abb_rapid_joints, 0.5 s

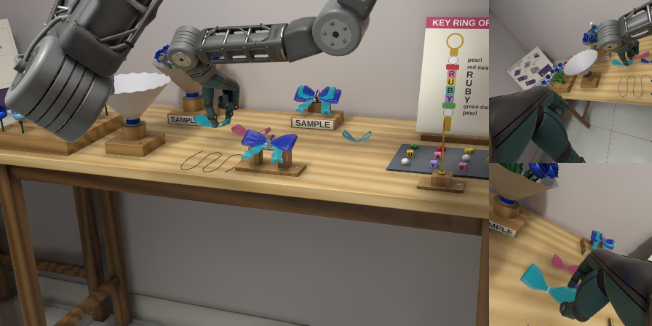R joints 25 3 -25 65 -22 -100 110, 543 -234 874, 0 0 -100, -1 -100 0, 14, tips 15 28 124, 16 69 125, 6 44 64, -10 42 57. L joints 9 41 -28 129 31 -76 22, 440 160 1064, 0 0 -100, -91 42 0, 96, tips 15 12 123, 21 -106 124, 4 -106 125, -13 -107 122. Torso joints 530. Base. Camera -611 885 1348, 65 -67 -34, -73 -68 -6
T_ROB_R: MoveAbsJ [24.9,2.7,-25.3,64.6,-22.0,-100.1,110.0], vmax, fine, tool0;
T_ROB_R: g_MoveTo 13.9;
T_ROB_R: Set_thumb [14.8,27.6,124.4];
T_ROB_R: Set_index [15.6,68.6,125.4];
T_ROB_R: Set_middle [6.1,44.5,64.5];
T_ROB_R: Set_ring [-10.0,42.0,57.3];
T_ROB_L: MoveAbsJ [9.4,41.4,-27.8,129.5,30.6,-75.7,21.7], vmax, fine, tool0;
T_ROB_L: g_MoveTo 96.0;
T_ROB_L: Set_thumb [15.1,12.0,123.1];
T_ROB_L: Set_index [21.1,-105.7,124.2];
T_ROB_L: Set_middle [4.0,-106.2,125.3];
T_ROB_L: Set_ring [-12.5,-106.9,121.6];
Set_torso [529.7];
Set_base [0.0,0.0,0.0];

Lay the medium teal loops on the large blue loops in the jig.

T_ROB_R: MoveAbsJ [15.2,16.2,-33.8,88.2,-15.8,-91.0,88.1], vmax, fine, tool0;
T_ROB_R: g_MoveTo 0.0;
T_ROB_R: Set_thumb [15.1,34.4,123.1];
T_ROB_R: Set_index [15.4,62.3,123.6];
T_ROB_R: Set_middle [6.1,44.0,65.2];
T_ROB_L: Set_thumb [15.0,12.0,123.1];
